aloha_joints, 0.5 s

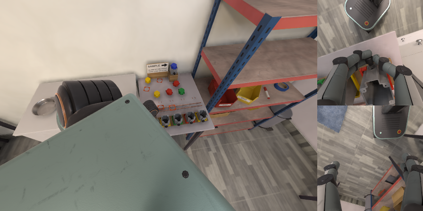R joints -46 9 138 6 -91 -83, 180 -255 99, 1 0 -100, 0 100 0, 126, tips 0 -75 146, 12 74 147, -12 74 147. L joints -30 26 116 30 -87 -42, 241 299 40, -8 -13 -99, -62 79 -5, 6, tips 0 14 145, 12 -4 143, -12 -15 147. Torso joints 927. Base. Head 51 57. Camera 94 55 795, 34 42 -84, 78 -63 0
[-0.525, 0.453, 2.031, 0.532, -1.519, -0.725, 0.05, 0.000, 0.014, 0.145, 0.012, -0.004, 0.143, -0.012, -0.015, 0.147, -0.796, 0.159, 2.404, 0.109, -1.595, -1.453, 1.00, 0.000, -0.075, 0.146, 0.012, 0.074, 0.147, -0.012, 0.074, 0.147, 0.927, 0.000, 0.000, 0.000, 0.894, 1.000]

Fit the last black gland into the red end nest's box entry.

[-0.505, 0.495, 2.005, 0.574, -1.508, -0.728, 0.00, 0.000, 0.006, 0.142, 0.012, -0.005, 0.143, -0.012, -0.001, 0.142, -0.796, 0.159, 2.404, 0.108, -1.596, -1.454, 1.00, 0.000, -0.075, 0.146, 0.012, 0.074, 0.147, -0.012, 0.074, 0.147, 0.927, 0.000, 0.000, 0.000, 0.892, 1.000]
